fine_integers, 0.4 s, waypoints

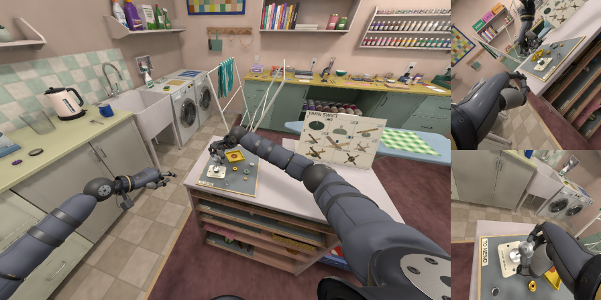R 667 -140 103, -5 12 -99, 92 39 0, 20, tips 17 22 106, 17 70 108, 6 44 64, -10 42 58, -22 41 52. L 585 113 99, 20 -29 -94, -54 77 -35, 0, tips 33 -78 95, 29 -109 121, 6 -40 64, -9 -37 59, -22 -37 54. Base. Head -17 40. Camera 131 -25 628, 73 -23 -64, -29 -96 0
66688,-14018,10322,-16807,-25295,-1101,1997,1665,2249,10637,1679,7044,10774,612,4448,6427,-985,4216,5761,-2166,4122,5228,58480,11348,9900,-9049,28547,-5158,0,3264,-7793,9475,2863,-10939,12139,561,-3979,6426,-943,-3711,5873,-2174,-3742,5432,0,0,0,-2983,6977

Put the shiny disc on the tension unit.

66697,-14047,9856,-16774,-25245,-1070,511,1626,2502,10499,1775,6604,10646,614,4456,6429,-994,4237,5759,-2133,4125,5218,58497,11344,9884,-9065,28512,-5105,0,3263,-7853,9482,2896,-10962,12189,558,-3981,6416,-945,-3717,5858,-2165,-3799,5403,-1,0,10,-2962,6978
